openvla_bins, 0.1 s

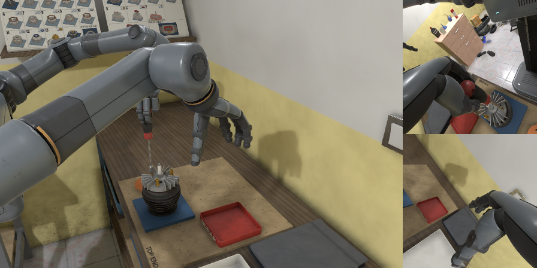R 30 30 681, 1 90 44, 68 -33 66, 96, tips 17 -13 122, 29 106 123, 6 107 125, -18 107 121. L -163 -54 1012, 2 91 42, 10 -42 90, 29, tips 17 -24 123, 26 -70 125, 6 -68 125, -13 -40 67. Base. Camera 738, -2 -90 -43

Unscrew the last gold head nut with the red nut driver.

128 128 128 128 128 128 255 128 128 128 128 128 128 128 128 128 128 128 128 128 128 128 128 103 116 30 128 123 127 128 130 127 128 130 127 128 128 127 128 128 128
